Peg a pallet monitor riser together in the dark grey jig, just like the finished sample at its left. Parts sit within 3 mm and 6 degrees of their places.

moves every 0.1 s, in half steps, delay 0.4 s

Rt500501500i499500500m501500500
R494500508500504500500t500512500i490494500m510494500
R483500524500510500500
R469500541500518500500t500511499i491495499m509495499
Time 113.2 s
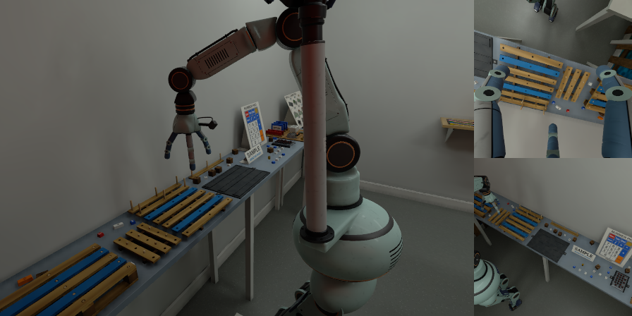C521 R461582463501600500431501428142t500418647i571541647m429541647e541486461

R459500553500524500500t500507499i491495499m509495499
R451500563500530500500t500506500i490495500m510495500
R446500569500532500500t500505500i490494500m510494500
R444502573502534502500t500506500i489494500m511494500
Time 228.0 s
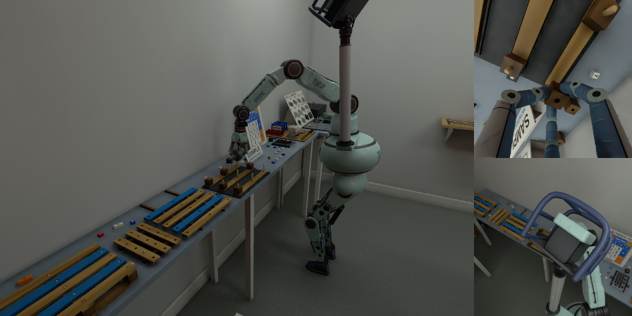C521 R501640612493600504415492552023t500485643i521509645m481508646e571524628

R500506500
Rm517496492
Ri483496493
Rt500503499i487496495m513496495
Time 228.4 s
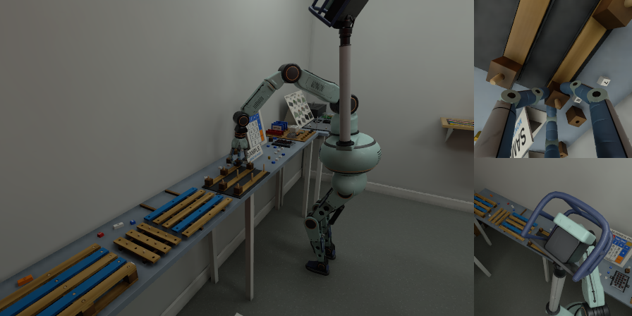C521 R501649612493600504415492552023t500485643i521509646m481508646e569529628

Rt500501500i495499499m504499499
R500500500t500499500i501501500m499501500
Rt500497500i503502500m497502500
Rt500495500i504503500m496503500
Rt500488501i507506500m494506500
Rt500489502i504505500
Rt500491502i501503500
Rt500495502i499501501m499502501
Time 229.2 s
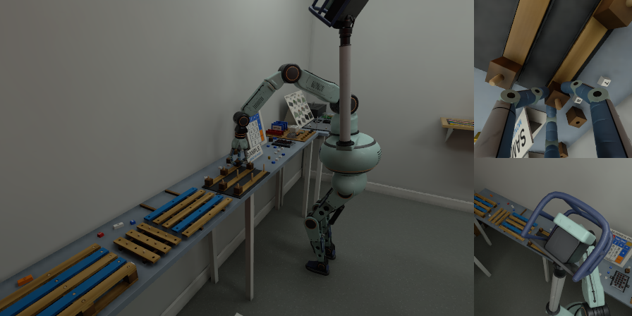C521 R501649612493600504415492552027t500484644i523510646m479509646e569529628

hold
hold
R500498500
R500494500t500497500i502501500m498502500
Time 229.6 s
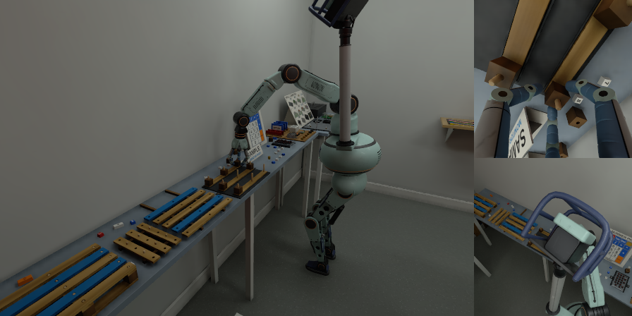C521 R501649612493600504415492552044t500472645i528515646m473514646e569529628

R500482500
R498468504t500498500i501501500m498501500
R488456520500500498500
R475450539498500496500
R465464557496500494500
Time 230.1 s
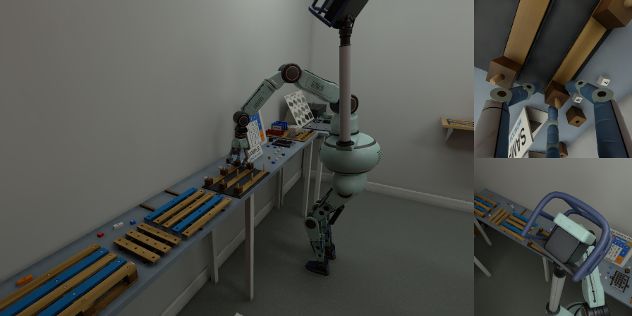C521 R501648612493600504415492552046t500469647i527516647m473515647e569529628

R456482567496500494500
R459508561496500494500
R467528549496500494500
R477532535
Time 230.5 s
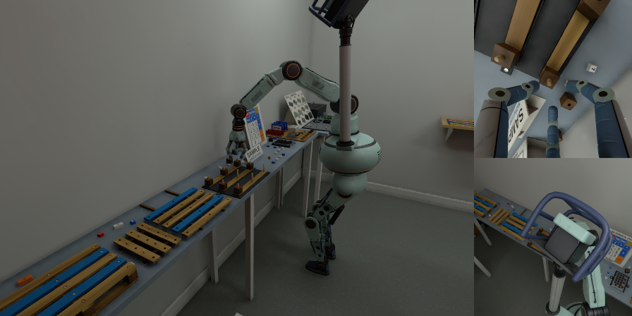C521 R497638618495600503415494552050t500467647i528517647m471516647e570525631

R486524522500500498500
R494512510
hold
hold
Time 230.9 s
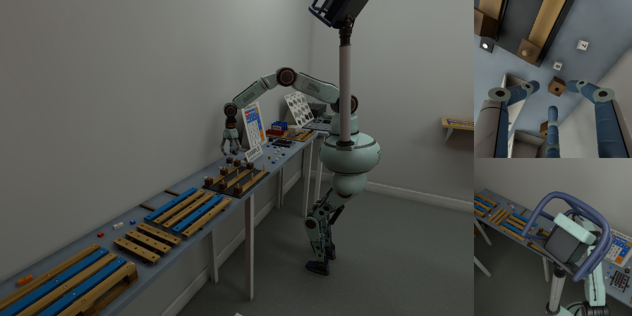C521 R489641630500600500414500552050t500467647i528517647m471516647e565534638

R500520500
R500538500
R500540500
R500534500
